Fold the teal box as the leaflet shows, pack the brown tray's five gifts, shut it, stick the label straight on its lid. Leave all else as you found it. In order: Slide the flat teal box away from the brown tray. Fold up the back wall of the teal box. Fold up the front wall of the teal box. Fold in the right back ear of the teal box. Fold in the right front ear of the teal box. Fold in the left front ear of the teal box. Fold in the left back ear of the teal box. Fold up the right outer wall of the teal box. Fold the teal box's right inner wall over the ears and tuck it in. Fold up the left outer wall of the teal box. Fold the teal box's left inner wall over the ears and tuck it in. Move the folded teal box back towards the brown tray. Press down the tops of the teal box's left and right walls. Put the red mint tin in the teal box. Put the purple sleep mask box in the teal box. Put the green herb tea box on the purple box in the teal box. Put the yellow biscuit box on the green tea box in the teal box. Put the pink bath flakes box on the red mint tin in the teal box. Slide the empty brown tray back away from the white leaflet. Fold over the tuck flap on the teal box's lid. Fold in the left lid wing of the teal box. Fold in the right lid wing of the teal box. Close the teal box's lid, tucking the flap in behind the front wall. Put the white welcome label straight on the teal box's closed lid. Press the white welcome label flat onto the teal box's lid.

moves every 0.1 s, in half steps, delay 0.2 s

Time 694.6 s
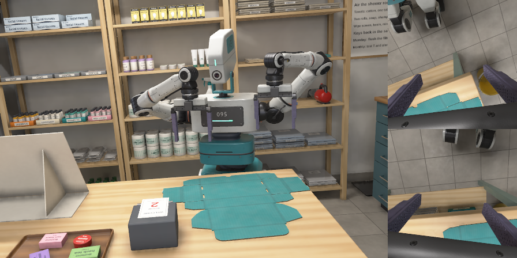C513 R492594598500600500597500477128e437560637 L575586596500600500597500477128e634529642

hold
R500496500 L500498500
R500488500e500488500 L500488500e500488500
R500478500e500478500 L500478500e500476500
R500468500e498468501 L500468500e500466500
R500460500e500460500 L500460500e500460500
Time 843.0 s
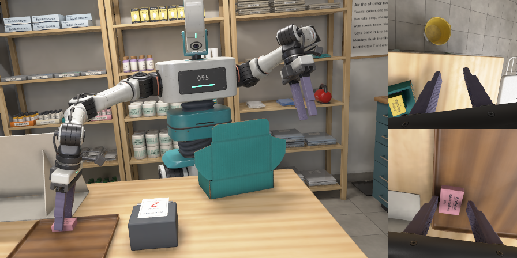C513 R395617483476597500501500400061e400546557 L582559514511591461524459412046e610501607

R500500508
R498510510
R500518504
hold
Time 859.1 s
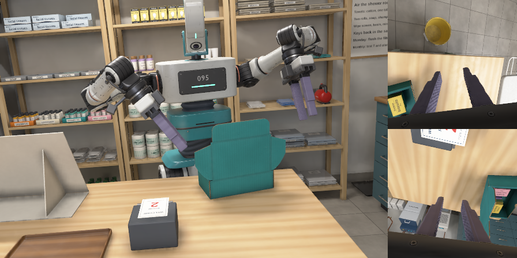C513 R489566487558582501488508599037e417535548 L582559514511591461524459412046e610501607

Re502488500
hold
R498502498500500498497
hold
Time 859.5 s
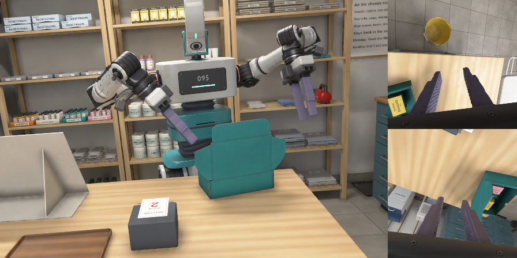C513 R493563489559581506476510597041e419533547 L582559514511591461524459412046e610501607

R500500500500500500500
hold
hold
hold
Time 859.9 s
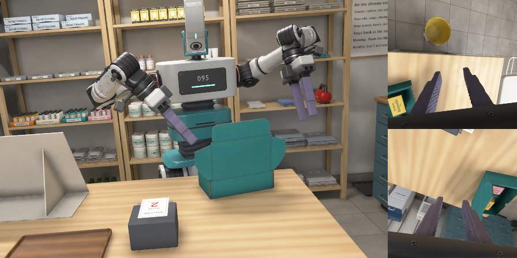C513 R493563489559580506476510597036e419534548 L582559514511591461524459412046e610501607

B495500500
B483500500
B468500500
B456500499
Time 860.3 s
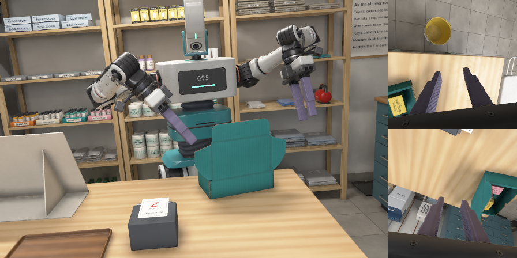C513 R492564491559580506476510597036e418534550 L581560516511592461524460412046e609502610

B451500499
B453500500
B463500500
B479500500
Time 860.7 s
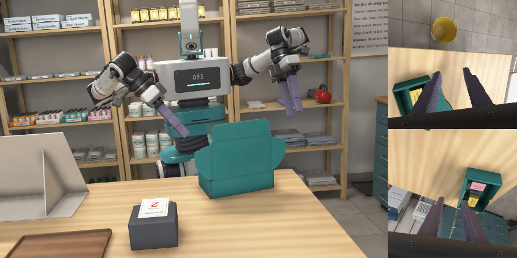C513 R486563512559580506476511597036e413534570 L575559537511591461524459412046e603501630

hold
hold
hold
hold
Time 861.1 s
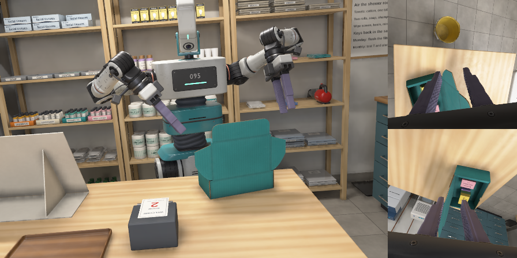C513 R485564517559580506477511597036e411534576 L574559542511591461524459412046e602501635

hold
hold
hold
R526536501
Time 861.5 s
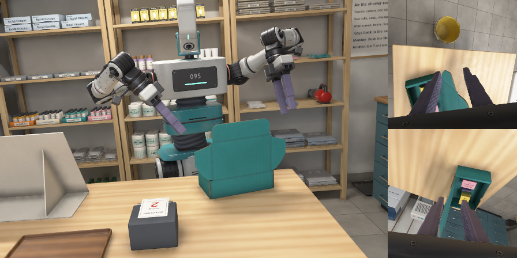C513 R485563517559580506476510597036e411534575 L574559542511591461524459412046e602501635

R552570503
R564584501
R562582501500500500503
R558580503
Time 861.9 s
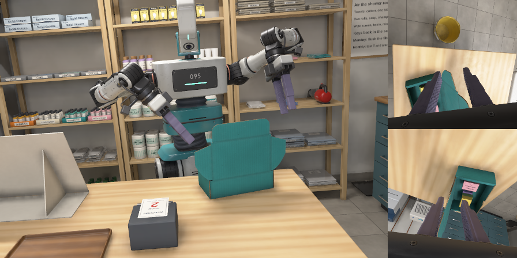C513 R495576517559580506476510597036e415540574 L574559542511591461524459412046e602501635

R556576503498500500490
R550568503e530526497
R542558503e524516498
R524532500e516510498
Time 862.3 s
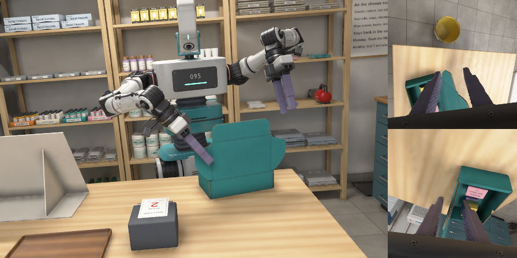C513 R506591518559581506476510597039e421546574 L574559542511591461524459412046e602501635

R506510500
hold
R500498500500500500474
hold
